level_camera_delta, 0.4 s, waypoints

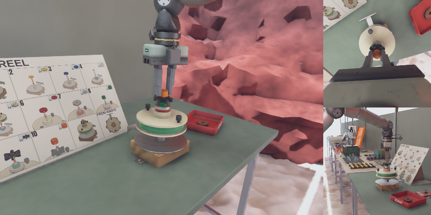R 14 143 558, 0 100 0, 86 0 50, 24. Camera 333, 2 32 95, 100 -6 0

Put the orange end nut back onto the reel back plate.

R500502500500597500476
